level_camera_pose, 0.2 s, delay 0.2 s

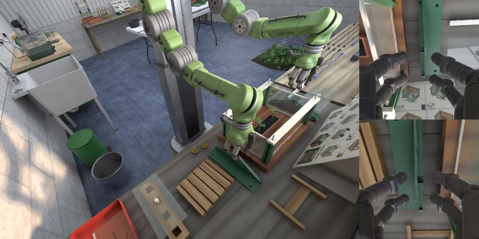R 136 563 384, 0 100 0, 79 0 61, 32, tips 18 -24 146, 18 24 147, -18 24 147, -18 -24 147. L 473 487 662, -1 100 0, 83 1 56, 31, tips 18 24 147, 18 -23 146, -18 -24 147, -18 24 146. Base. Camera 661, -11 68 73, 99 17 0
R534641346500600500579500561032t500500500i500500500m500500500r500500500 L618622416499600500583501556031t500500500i500500500m500500500r500500500 B500500500

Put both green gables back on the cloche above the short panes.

R534641346500600501579500561032 L621639416500600500579500562032
